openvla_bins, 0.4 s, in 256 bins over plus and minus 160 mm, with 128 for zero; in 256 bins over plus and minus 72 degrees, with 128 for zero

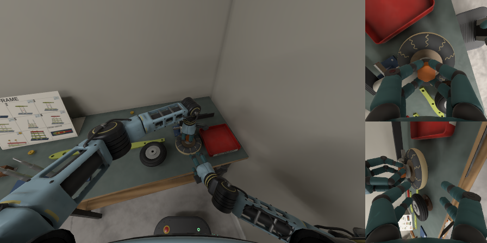R 65 196 589, -31 -18 93, 21 94 25, 57, tips 19 -37 131, 19 37 131, -19 36 131, -19 -37 131. L 33 89 670, 0 67 74, -27 72 -64, 8, tips 20 12 129, 19 -12 130, -19 -11 129, -19 13 130. Base. Head 0 48. Camera 1482, 0 -67 -74

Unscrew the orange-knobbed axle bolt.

128 128 128 128 128 128 132 128 128 128 128 128 128 128 128 128 128 128 128 127 128 128 128 81 76 0 127 127 127 129 130 127 129 130 127 129 126 127 128 128 128 128 128
